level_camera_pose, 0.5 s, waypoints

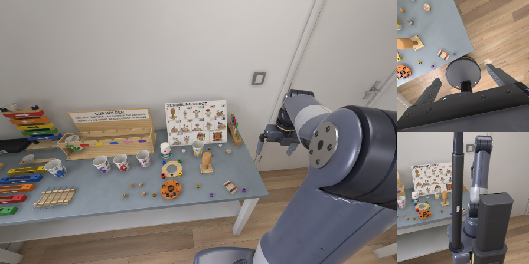R 301 449 408, 0 100 0, 100 0 -4, 110. Base. Camera 1528, 0 65 76, 100 0 0
R575612352500600500600500496110 B500500500

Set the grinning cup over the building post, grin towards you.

B588462572
